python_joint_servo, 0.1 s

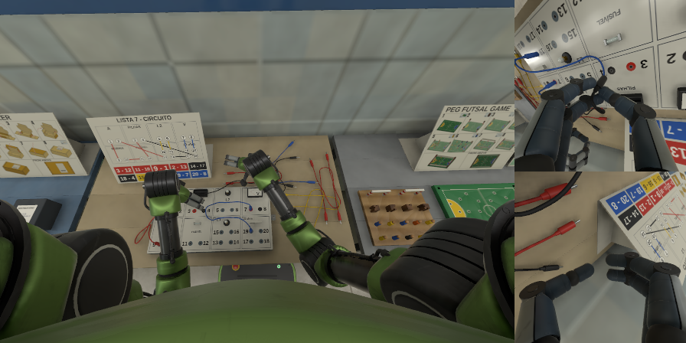R joints -33 4 103 -9 -81 -45, 528 111 96, 45 71 -55, -17 67 72, 15, tips 0 -17 129, 12 15 131, -12 15 131. L joints 8 -18 136 -11 -102 -122, 339 223 108, -2 -40 -91, 39 84 -38, 0, tips 0 6 143, 12 -14 147, -12 -1 143. Torso joints 637. Base. Head 0 62. Camera 95 0 825, 47 0 -88, 0 -100 0
right.servo_j([-0.584, 0.070, 1.791, -0.159, -1.407, -0.791])
right.gripper.move(0.015)
right.move_thumb(0.000, -0.017, 0.129)
right.move_index(0.012, 0.015, 0.131)
right.move_middle(-0.012, 0.015, 0.131)
left.servo_j([0.139, -0.321, 2.381, -0.200, -1.781, -2.137])
left.gripper.move(0.000)
left.move_thumb(0.000, 0.006, 0.143)
left.move_index(0.012, -0.014, 0.147)
left.move_middle(-0.012, -0.001, 0.143)
torso.move(0.637)
base.move(0.000, 0.000, 0.000)
head.move(0.000, 1.082)

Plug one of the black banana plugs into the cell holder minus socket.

right.servo_j([-0.587, 0.125, 1.723, -0.225, -1.352, -1.196])
right.move_thumb(0.000, -0.016, 0.130)
left.move_thumb(0.000, -0.003, 0.139)
left.move_index(0.012, -0.001, 0.142)
left.move_middle(-0.012, 0.000, 0.143)
base.move(0.000, 0.000, 0.001)
